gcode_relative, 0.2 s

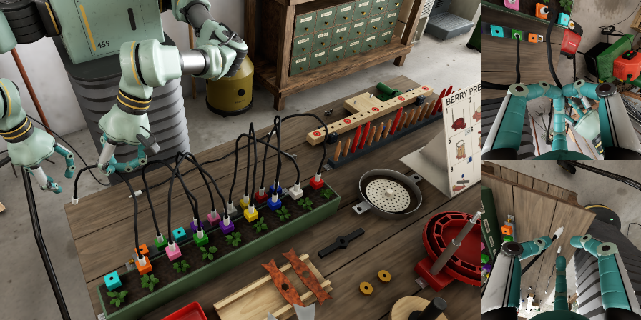R 397 -277 184, 5 14 -99, -97 23 -2, 36, tips 0 -26 146, 23 13 147, -23 13 146. L 539 -158 284, 0 -47 -88, 67 -65 35, 2, tips 0 11 133, 6 -4 131, -6 -7 133. Base. Camera 1106 -185 802, -62 36 -70, 51 86 0

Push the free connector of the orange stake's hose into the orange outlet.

T1 G91 G1 X5.9 Y7.1 Z-12.0 A-1.2 B-1.2 C-3.5 S36.0
T2 G91 G1 X0.0 Y0.0 Z0.0 A0.0 B0.0 C0.0 S0.0
